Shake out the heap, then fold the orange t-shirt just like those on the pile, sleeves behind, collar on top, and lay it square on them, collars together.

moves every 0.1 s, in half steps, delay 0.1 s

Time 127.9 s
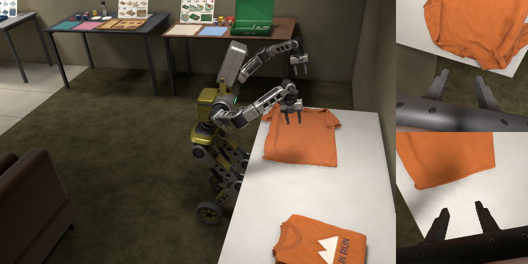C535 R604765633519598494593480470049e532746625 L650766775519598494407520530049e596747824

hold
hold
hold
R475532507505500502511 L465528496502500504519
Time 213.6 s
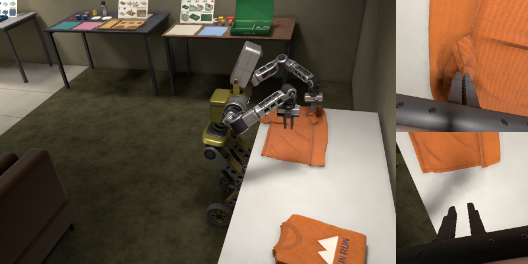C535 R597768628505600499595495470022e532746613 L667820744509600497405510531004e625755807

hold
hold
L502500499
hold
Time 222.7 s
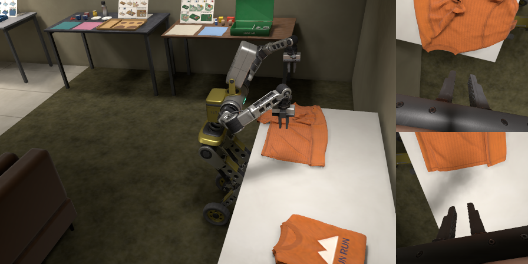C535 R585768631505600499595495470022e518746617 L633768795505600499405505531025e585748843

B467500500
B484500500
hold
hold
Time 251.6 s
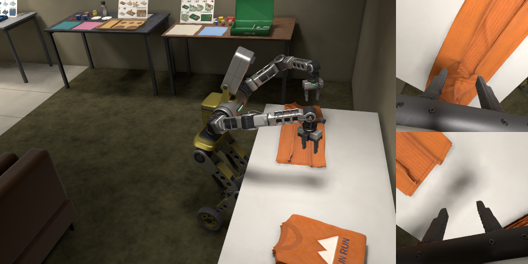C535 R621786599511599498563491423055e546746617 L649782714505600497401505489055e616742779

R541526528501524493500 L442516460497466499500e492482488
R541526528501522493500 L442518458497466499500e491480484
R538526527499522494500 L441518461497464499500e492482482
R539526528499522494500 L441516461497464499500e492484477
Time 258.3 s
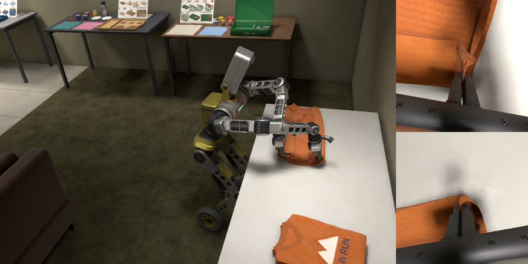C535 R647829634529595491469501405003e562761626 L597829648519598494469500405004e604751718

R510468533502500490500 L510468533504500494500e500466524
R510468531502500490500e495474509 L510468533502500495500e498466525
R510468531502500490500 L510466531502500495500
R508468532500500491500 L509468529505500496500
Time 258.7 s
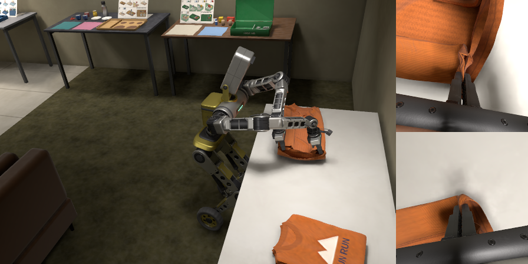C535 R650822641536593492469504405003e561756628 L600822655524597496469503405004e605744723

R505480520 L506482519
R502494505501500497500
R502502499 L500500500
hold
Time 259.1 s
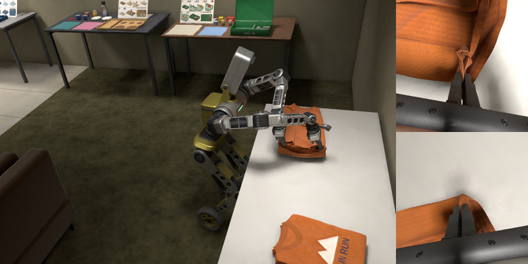C535 R650819643539592493469505405003e561755629 L600819658525597497469505405004e605743725

hold
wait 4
R496512486503500503500 L496514486
R493526475507500506500 L493526475503500503500
R490534469508500507500 L490532469506500504500
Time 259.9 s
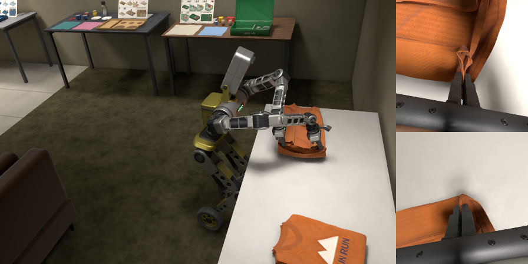C535 R650821641537593494469506405003e561757627 L600821656524597497469505405004e604745722

R491530471508500507500 L491532471505500502500
R491528471508500507500 L492532473505500502500
R490530469507500506500 L491530471505500502500
R491530471506500504500 L491528471505500502500
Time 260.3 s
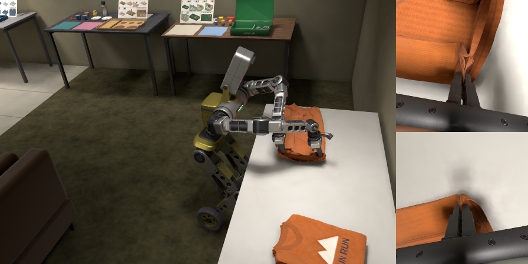C535 R648828635532595499469510405003e560763623 L598828650522598502470509405004e601752714

R492526473508500503500 L491526471506500499500
R491526471508498503500 L491526471506500499500e482544464
R490524474507498501500 L490524474506500499500e487550471
R494516483 L493514485
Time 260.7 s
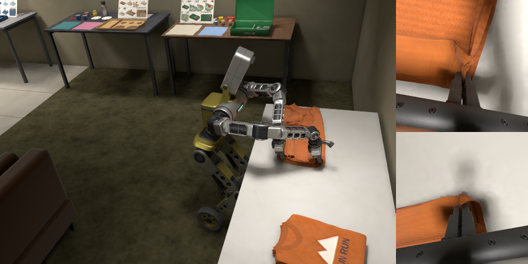C535 R646834629530595505470514406003e559768620 L596834643522597507470514406004e597761707

L498504495
L500500500500500500500
L500500500
hold
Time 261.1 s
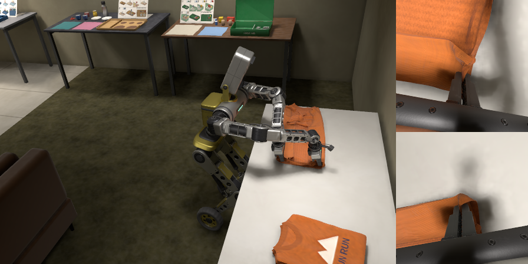C535 R645835627530595506470515406003e558768619 L595835642522597508470515406004e597763706

hold
R500500500500500500540 L500500500500500500540
R500500500500500500540 L500500500500500500540
R500500500500500500540 L500500500500500500540
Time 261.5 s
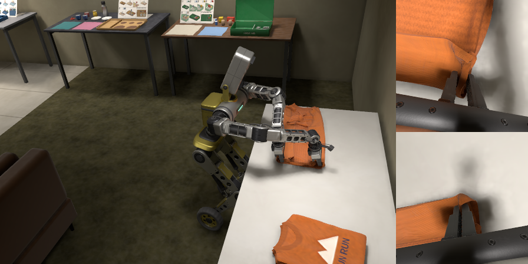C535 R645835627530595505470515406033e558768619 L595835642522597508470515406045e597763706

R500500500500500500527 L500500500500500500516
hold
hold
hold
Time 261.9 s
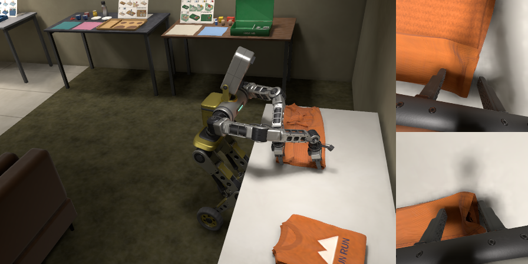C535 R645835627530595505470515406060e558768619 L595835642522597508470515406061e597763706

hold
R498492495 L498494495
R495478485498500501500 L495480485497500499500
R492468477496500502500e492478497 L493468479494502496500
R491466475496500502500e492476497 L495466478494502496500
R494474481 L496474482497500497500e490500493
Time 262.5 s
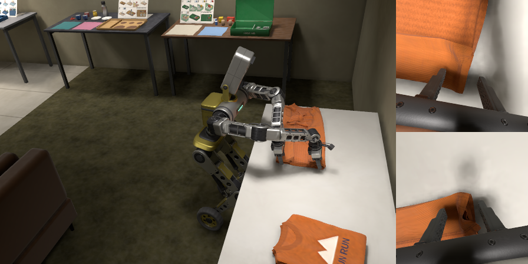C535 R644830624529596504470513406060e557764618 L594830639523597505469513406061e594760705

R498488490
hold
R500500500
L500500500
hold
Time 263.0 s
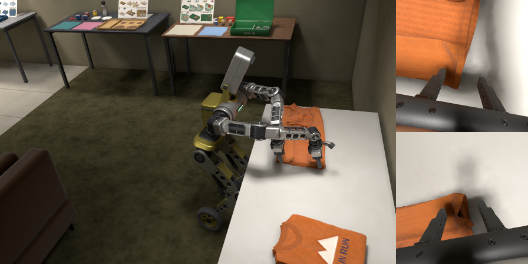C535 R644827622529596503470513406060e556764618 L594828637524597505469512406061e594761704

hold
L497498499
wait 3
R509512509496500502500 L506512517498500501500
R516524515 L510524533497500503500
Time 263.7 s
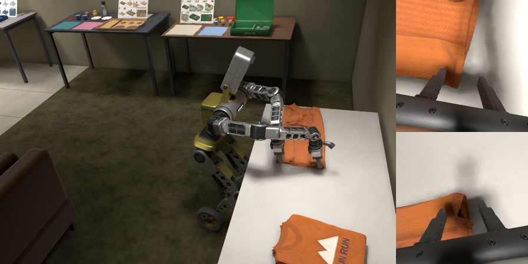C535 R644828622529596503469512406060e557764619 L594828637524597504469512406061e595761705

R515530513496500502500 L510530526498500505500
R506528504 L504532509
R500530500 L500532500
R499530498 L500530500
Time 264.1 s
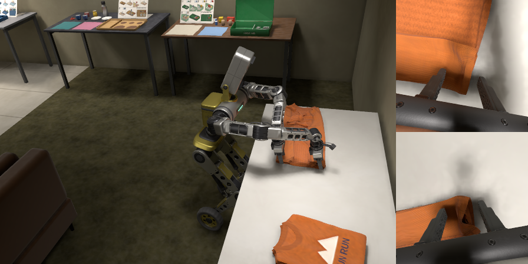C535 R646834624528596501469510405060e560768621 L595834641522598503469510405061e599763708

R500518500 L500518500
R500506500
hold
hold
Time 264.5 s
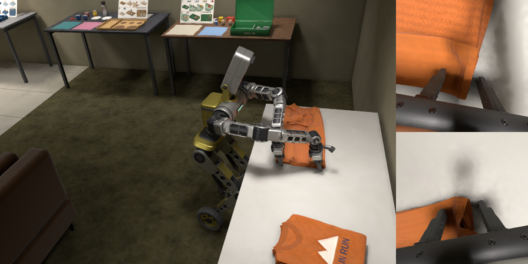C535 R646837624528596501469509405060e560769621 L595837641522598503469509405060e600764708

R500504500502500499460 L500506500500500500460
R500504500502500499460 L500506500500500500460
R500504500502500499460 L500504500502500499460
R500502500500500500490 L498504501502500499490
R500504500500500500495 L498506501500500500495
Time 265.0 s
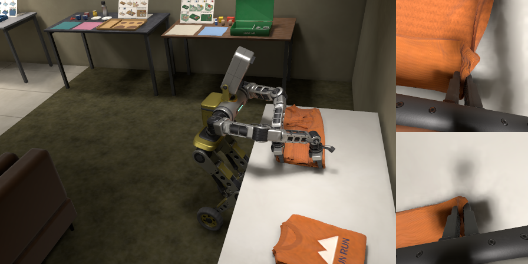C535 R646837624529596501469510405008e560769621 L595837641522597503469510405010e599764707

R500504500500500500495 L500504500501500502494
L500504500501500502500
L497506499
hold
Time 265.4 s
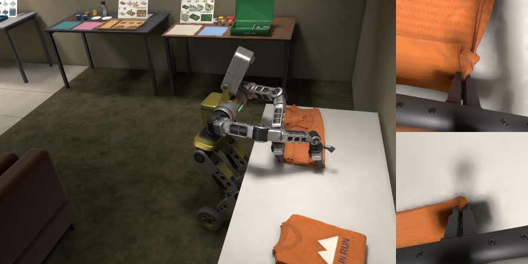C535 R646837624529596501469510405005e560769620 L595837641522597503470510405005e599764707

L497506499500500500490
R499504498501500502490
hold
hold
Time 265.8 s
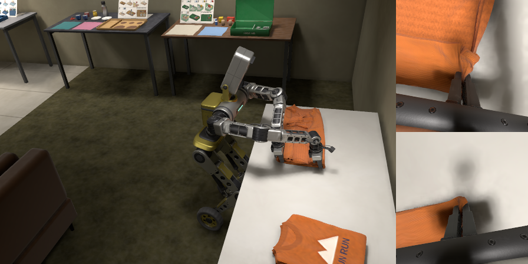C535 R646837624528596502469511405005e560769621 L595837641523597503470510405005e599764707

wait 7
R505490511497500499500 L502490510498502501500
R508476523495500498500 L505476522
R510468531495500498500 L508468527496500500500
R510466531497500497500e503470516 L508466527
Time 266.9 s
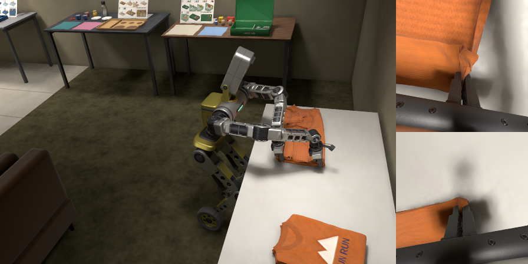C535 R647834627529596499469509405005e560766622 L596834644522597502469509405005e603760712

R510466531498500495500 L509466529497500499500
R510466531495500494500 L510466531497500497500
R511468534494500492500 L510466533497500497500
R511466534494500492500 L510466533497500499500e514468535
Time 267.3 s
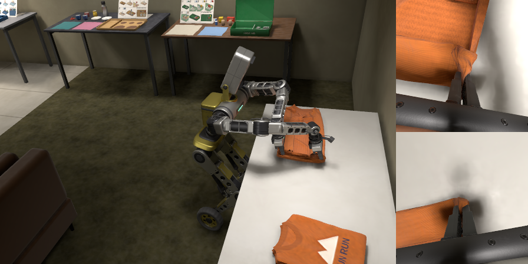C535 R649826634533594496469507405005e561760625 L598826651524597499469507405005e607754719

R510466533494500492500 L510468531497500499500e512468536
R510470531495500494500 L509470529497500499500
R506482519 L505482520
R501494508499500498500
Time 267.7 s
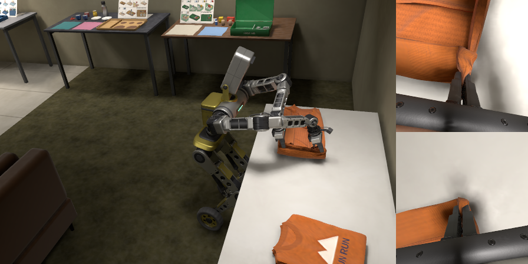C535 R651820641538592493469505405005e561756628 L600819657525597497470505405005e609749725

L500500500
hold
R501500497
hold
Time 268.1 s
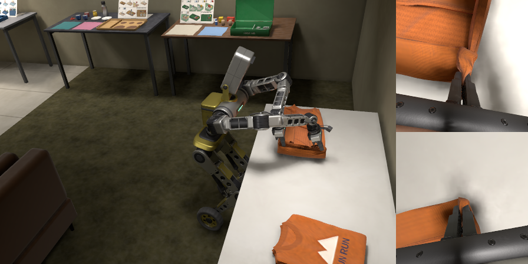C535 R651819641538592492469505405005e561756628 L600819658525597497470505405005e609749725

hold
hold
R507480525499500494500 L506480524499500498500
R513460549500502489500 L515460548500502496500
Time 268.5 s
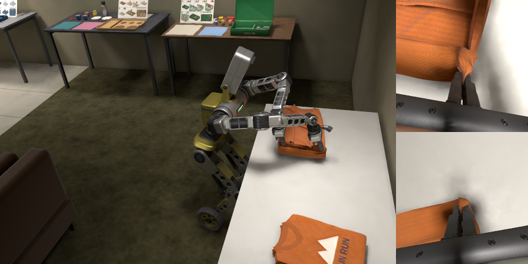C535 R652818643540591493469506405005e561755629 L601818659525597497470506405005e610748727

R516450561499502487500e503466531 L516450561499502494500
R517452558499500487500 L516452559501500493500
R517452558498500486500 L517452556502500495500
R516452559498500486500 L517452556502500495500e502470558
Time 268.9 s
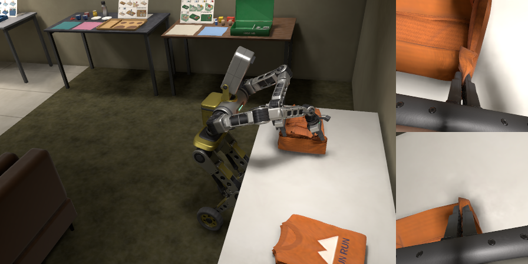C535 R655807656549587491469508405005e562748635 L604807672530595497469507405005e612741740

R517452558498500486500 L516452559502500495500e499470560
R517452556499500487500 L516452559502500495500e499474562
R517452556499502487500 L517452556500500496500
R516454554499502487500 L515456552500500496500
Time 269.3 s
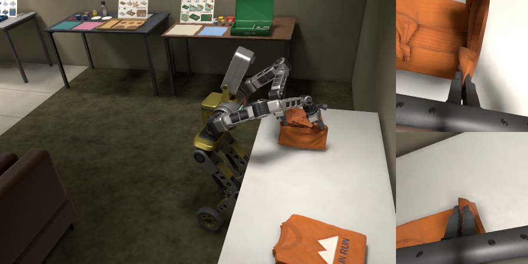C535 R659797668557582490469510405005e563743643 L608797685534594498469509405005e612735754

R509472533499500492500 L509472533
L503490512501500497500
R502502499
hold
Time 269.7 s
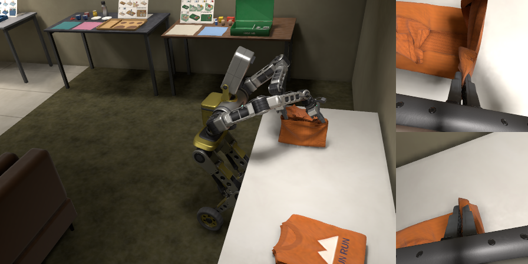C535 R660793672560579489469510405005e563742646 L609793689536593498469510405005e612734758

hold
hold
R499500498 L499500498
R498500496 L498500496 B500500501
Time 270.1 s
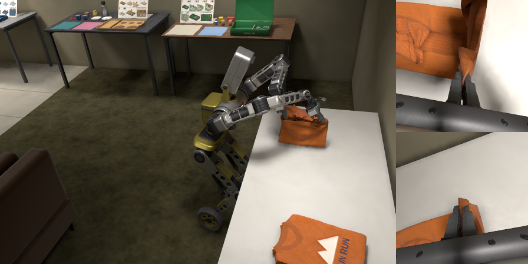C535 R660793673560580489469510405005e563742646 L609793689536593498469510405005e612734758

B500500503
R500500496 L499500498500502500500 B500500504
R499500494499502498500 L499500498 B500500505
R498500490 L498500495500502500500 B500500507
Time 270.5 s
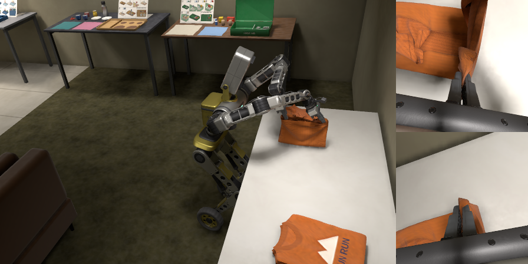C535 R660793673560579489470510405005e563742646 L609793689536593498470510405005e612734759

R496500491500502500500 L499500492 B500500508
R496500486500502500500e495492498 L499500492500502500500 B500500509
R495500485500504500500 L496500491500504500500 B500500511
R494498483500504500500 L495500489500504500500 B500500512
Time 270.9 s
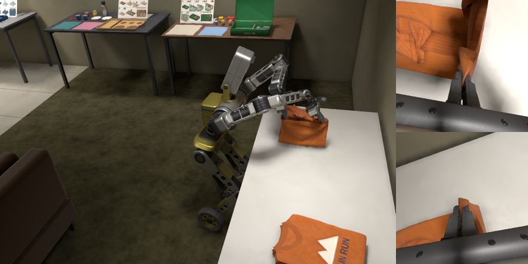C535 R661793674560579490470510405005e564741647 L609793690536593499471510405005e610734760

R493500479500504500500 L496500486500504500500 B500500513
R493500475500504500500 L495500485500506500500 B500500514
R490500474500504500500 L494500483498506501500 B500500516
R490500474500506500500 L494500481498506501500 B500500517
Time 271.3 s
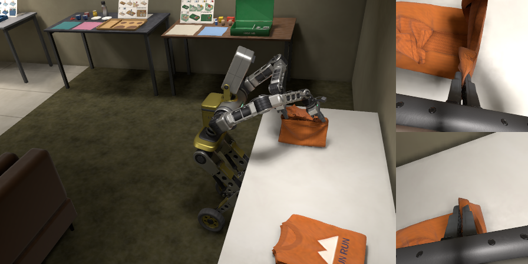C535 R661793675560579490471510405005e566740645 L610793691536593499471510405005e609734761

R491500471500506500500 L494500481500506500500 B500500518
R490500467500506500500 L493500479500506500500 B500500518
R488500464500506500500 L492498477500506500500 B500500519
R487500462500508500500e485488482 L491498475500508500500 B500500520
